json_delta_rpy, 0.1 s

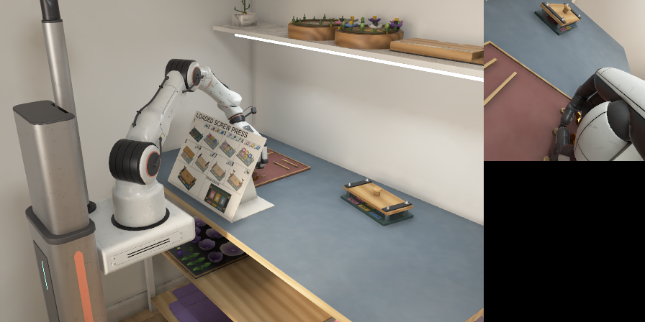R 664 190 30, 0 -4 -100, -4 -100 4, 0, tips 24 50 155, 26 78 157, 9 63 92, -15 58 82, -31 58 75. Base. Camera -478 -1168 799, 57 72 -38, 78 -62 -1

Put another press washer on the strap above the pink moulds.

{"arm": {"position": {"x": 1.9, "y": -8.2, "z": 10.3}, "rotation": {"roll": 0.2, "pitch": 0.0, "yaw": 0.2}}}
